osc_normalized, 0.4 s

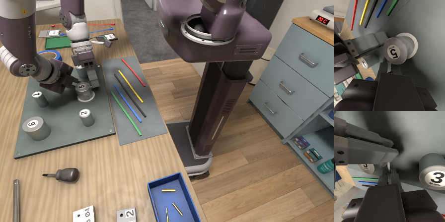R 399 37 852, -13 41 -90, 29 -86 -43, 14. L 465 47 860, -24 -51 -82, 43 70 -56, 14. Base. Camera 238 586 1317, -15 -63 -76, -99 16 6

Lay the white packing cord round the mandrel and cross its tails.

[-0.008, -0.031, 0.144, -0.013, -0.014, 0.000, 0.71, 0.025, 0.004, 0.145, 0.000, 0.000, 0.000, 0.71, 0.000, 0.000, 0.000]
